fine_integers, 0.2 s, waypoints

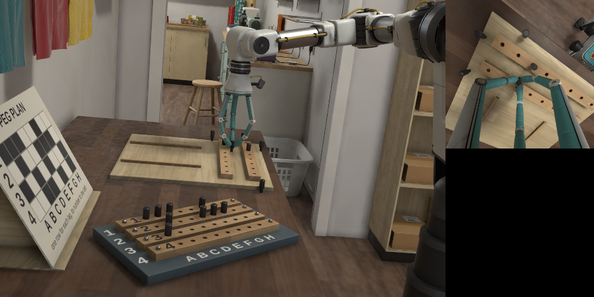R 458 -500 45, 0 0 -100, -12 99 0, 9, tips 0 -11 199, 8 5 199, -10 6 199. Base. Camera 471 1026 453, 1 -96 -27, -100 -3 9
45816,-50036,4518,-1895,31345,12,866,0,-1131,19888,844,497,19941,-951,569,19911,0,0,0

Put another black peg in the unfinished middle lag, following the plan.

45875,-49508,7962,-1897,31340,13,0,0,-595,19759,26,53,19635,-144,107,19607,0,17,0
